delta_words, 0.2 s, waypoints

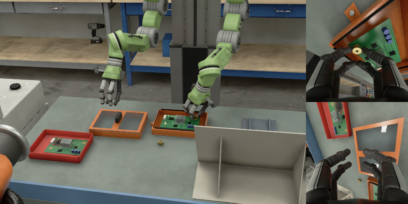R -222 780 1361, -19 88 -43, 28 46 84, 29, tips 19 -23 147, 18 22 146, -18 22 146, -18 -22 146. L 130 871 1390, -22 94 26, -77 0 -64, 20, tips 18 18 147, 18 -18 147, -18 -7 144, -18 8 144. Base. Camera 917, -3 50 86, 100 5 0

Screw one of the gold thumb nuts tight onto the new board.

R right 0 open 1t500501500i500500500m500500500r500500500 L up 6 open 5t500503500i500497500m500497500r500503500
